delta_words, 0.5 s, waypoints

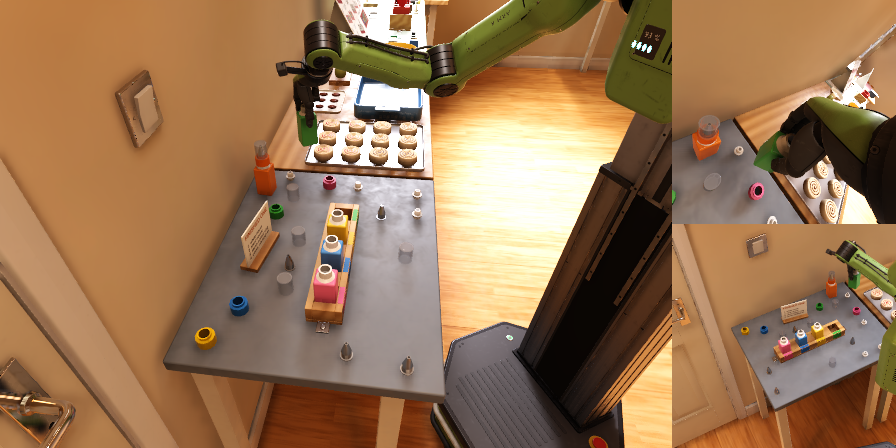R -78 469 933, 0 100 0, -30 0 96, 33, tips 15 22 124, 23 69 125, 6 70 125, -10 43 56. Base. Camera 657, -1 65 76, 100 2 0

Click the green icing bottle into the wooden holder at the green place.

R right 42 down 26 near 92 ccw 31 tipright 2 close 14t503534488i498483495m499484494r500499500 B500500500
